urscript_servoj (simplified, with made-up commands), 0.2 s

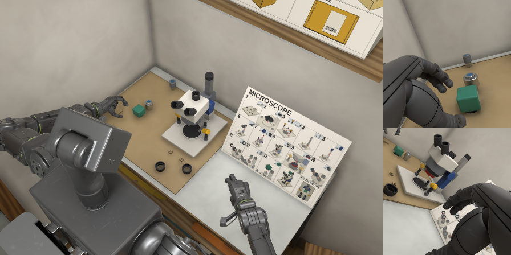R joints 23 63 -50 124 51 -24 5, 442 -128 156, 27 32 -91, 58 70 42, 64, tips 12 1 105, 20 77 105, 6 78 106, -8 34 56, -18 33 50. L joints -15 68 -12 88 74 2 22, 496 474 89, 49 -31 -81, -86 -33 -39, 41, tips 12 -13 105, 20 -66 105, 5 -66 105, -8 -33 56, -18 -33 51. Torso joints 774. Base. Camera -112 -425 1278, 47 40 -78, 64 -76 0
right: servoj([0.4006, 1.1003, -0.8715, 2.1649, 0.8976, -0.4119, 0.0863])
right: rq_move(52)
right: set_thumb([0.012, 0.001, 0.105])
right: set_index([0.020, 0.077, 0.105])
right: set_middle([0.006, 0.078, 0.106])
right: set_ring([-0.008, 0.034, 0.056])
right: set_little([-0.018, 0.033, 0.050])
left: servoj([-0.2605, 1.1936, -0.2121, 1.5387, 1.2829, 0.0428, 0.3866])
left: rq_move(126)
left: set_thumb([0.012, -0.013, 0.105])
left: set_index([0.020, -0.066, 0.105])
left: set_middle([0.005, -0.066, 0.105])
left: set_ring([-0.008, -0.033, 0.056])
left: set_little([-0.018, -0.033, 0.051])
set_torso([0.774])
set_base([0.000, 0.000, 0.0000])

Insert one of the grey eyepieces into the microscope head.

right: servoj([0.4009, 1.0998, -0.8725, 2.1634, 0.8985, -0.4107, 0.0849])
right: rq_move(53)
right: set_thumb([0.012, 0.002, 0.105])
right: set_index([0.020, 0.078, 0.105])
right: set_little([-0.018, 0.033, 0.049])
left: servoj([-0.2285, 0.9527, 0.0598, 1.5363, 0.8485, -0.3948, 0.2970])
left: set_ring([-0.009, -0.033, 0.055])
left: set_little([-0.018, -0.033, 0.050])
set_base([0.000, 0.000, -0.0004])
